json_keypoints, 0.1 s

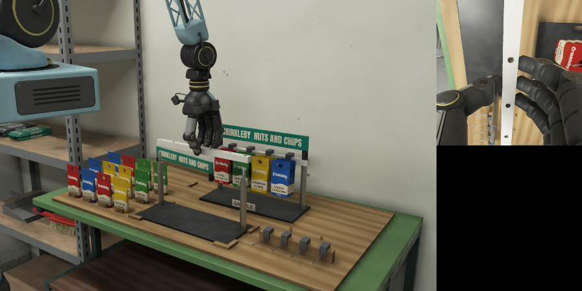R 622 172 237, 3 1 -100, 96 29 3, 14, tips 0 -19 175, 30 17 177, 0 17 178, -30 18 178. Camera -186 -925 614, 60 75 -26, 78 -62 0
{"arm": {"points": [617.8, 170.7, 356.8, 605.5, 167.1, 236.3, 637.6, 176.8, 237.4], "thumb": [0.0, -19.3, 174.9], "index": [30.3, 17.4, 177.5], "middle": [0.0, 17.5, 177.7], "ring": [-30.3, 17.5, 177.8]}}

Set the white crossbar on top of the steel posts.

{"arm": {"points": [617.8, 159.3, 360.2, 611.4, 157.0, 239.9, 631.1, 162.9, 240.5], "thumb": [0.0, -2.2, 167.6], "index": [30.3, 8.4, 174.4], "middle": [0.0, 8.6, 174.9], "ring": [-30.3, 7.8, 174.6]}}
